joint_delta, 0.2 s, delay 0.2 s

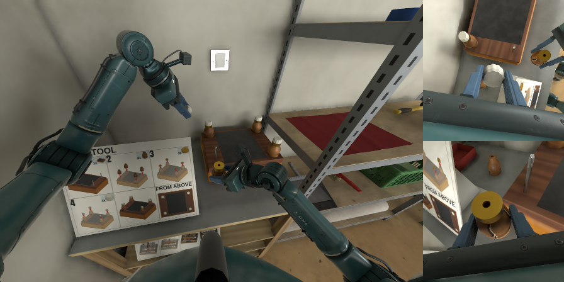R joints 17 25 -33 121 -141 63 -6, 450 -24 139, 50 65 -57, 79 -61 0, 53. L joints 72 22 -38 93 67 -103 152, 547 85 346, 33 -38 -86, -94 -21 -27, 35. Torso joints 424. Base. Head 0 39. Camera 115 0 563, 78 0 -63, 0 -100 0

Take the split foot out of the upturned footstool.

R433529470410538355386485 L500500500500500500500487 B500500500 E501500
